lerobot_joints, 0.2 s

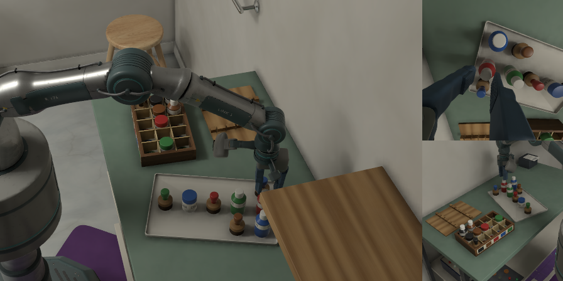R joints 37 67 51 0 62 -90, 626 -442 116, 0 0 -100, -80 60 0, 34. Torso joints 277. Base. Camera -155 -1238 1432, 42 56 -72, 82 -57 4
{"j1.pos": 36.6, "j2.pos": 66.8, "j3.pos": 51.0, "j4.pos": -0.1, "j5.pos": 62.2, "j6.pos": -89.8, "grip.pos": 38, "t1.pos": 277.0, "forward.pos": 0.0, "left.pos": 0.0, "turn_left.pos": 0.0}

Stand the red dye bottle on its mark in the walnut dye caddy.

{"j1.pos": 36.3, "j2.pos": 67.2, "j3.pos": 51.7, "j4.pos": -0.7, "j5.pos": 60.6, "j6.pos": -89.3, "grip.pos": 38, "t1.pos": 277.0, "forward.pos": 0.0, "left.pos": -0.1, "turn_left.pos": 0.0}
